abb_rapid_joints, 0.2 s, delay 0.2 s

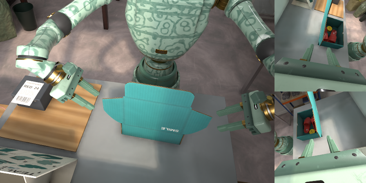R joints 83 35 -48 61 141 -113 -26, 623 -208 1007, 0 71 -71, 100 -3 -3, 44. L joints 86 28 -44 51 141 -122 -28, 637 196 1007, -5 -70 -71, -100 5 3, 44. Torso joints 258. Base. Camera 1025 -32 1557, -64 -6 -77, -14 99 4
T_ROB_R: MoveAbsJ [83.3,35.5,-48.0,61.5,141.1,-113.5,-25.9], vmax, fine, tool0;
T_ROB_R: g_MoveTo 44.2;
T_ROB_L: MoveAbsJ [85.7,28.1,-44.4,50.7,140.6,-122.0,-28.1], vmax, fine, tool0;
T_ROB_L: g_MoveTo 44.0;
Set_torso [258.3];
Set_base [0.0,0.0,0.0];

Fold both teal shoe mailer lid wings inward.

T_ROB_R: MoveAbsJ [79.0,32.1,-48.1,63.5,135.1,-107.4,-27.6], vmax, fine, tool0;
T_ROB_L: MoveAbsJ [80.3,26.0,-44.0,55.3,133.8,-114.2,-29.4], vmax, fine, tool0;
